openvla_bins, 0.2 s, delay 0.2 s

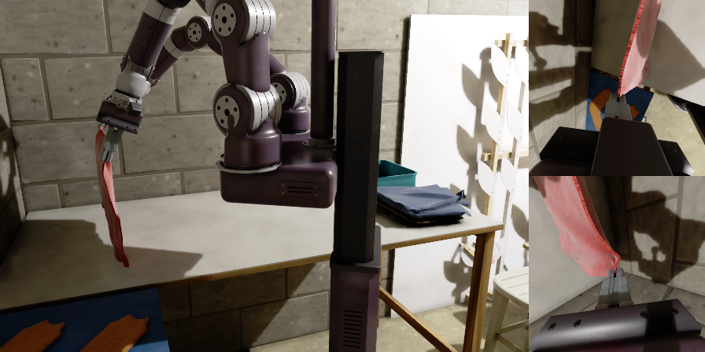R -524 -160 1433, -65 76 -3, -68 -59 -43, 3. L -374 -49 1043, -36 93 11, 87 29 41, 3. Base. Camera 1342, -2 -96 -27

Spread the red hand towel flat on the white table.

141 140 138 130 129 124 1 141 140 135 129 130 125 0 128 128 128
